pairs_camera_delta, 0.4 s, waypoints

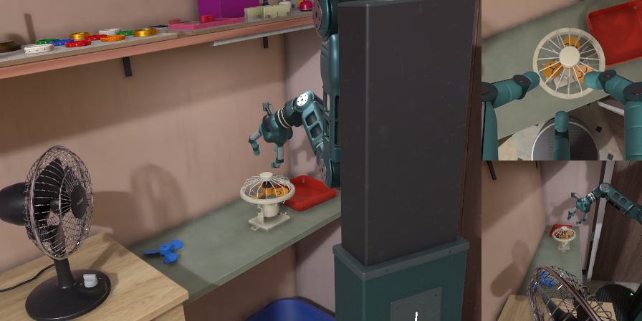R 89 -19 1480, -13 63 77, 97 23 -2, 59, tips 0 -38 153, 33 19 152, -32 19 153. Base. Camera 1549, -9 -94 -34

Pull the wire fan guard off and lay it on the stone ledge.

position x=-7 y=+10 z=+71 rotation rx=-24.7 ry=+6.9 rz=-7.8 grip=+1 thumb thumb_x=+0 thumb_y=+0 thumb_z=+0 index index_x=+0 index_y=+0 index_z=+1 middle middle_x=+0 middle_y=+0 middle_z=+0 | base forward=+0 left=+0 turn_left=+0.0
